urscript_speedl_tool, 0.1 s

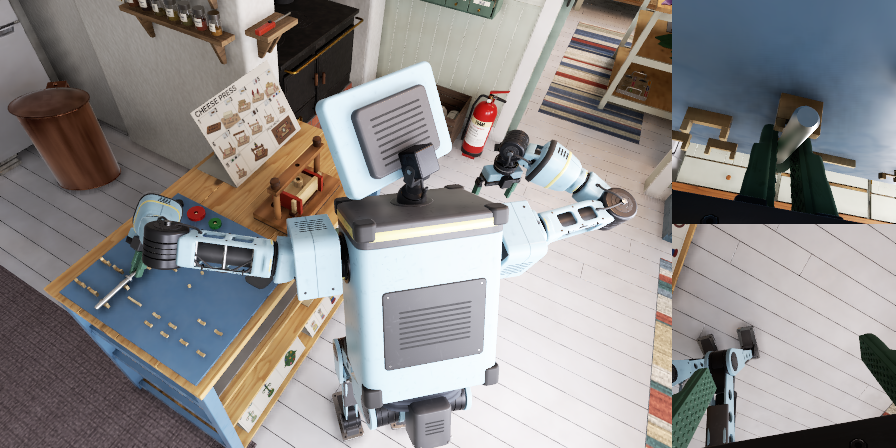R 546 954 954, 0 100 1, 98 -1 21, 110. L -547 1064 701, -36 71 -61, 86 1 -50, 11. Base. Camera 1892, 3 76 65, 100 -4 0

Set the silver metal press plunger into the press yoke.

speedl(in_tool([0.000, 0.000, 0.000, 0.00, 0.00, 0.00]), a=5) # right
rq_move(0) # right
speedl(in_tool([-0.042, -0.001, -0.042, 0.00, 0.00, 0.00]), a=5) # left
rq_move(254) # left
set_base([0.000, 0.000, 0.00])
